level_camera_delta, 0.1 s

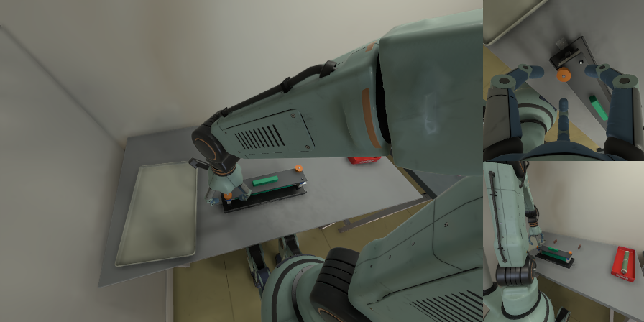R -43 472 202, -1 100 0, 77 1 64, 73, tips 0 -42 144, 39 23 145, -39 23 145. Base. Head -14 56. Camera 591, 0 83 56, 100 0 0

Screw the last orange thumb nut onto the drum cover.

R500459500500500500507t500494503i502501501m498501501 B500500500
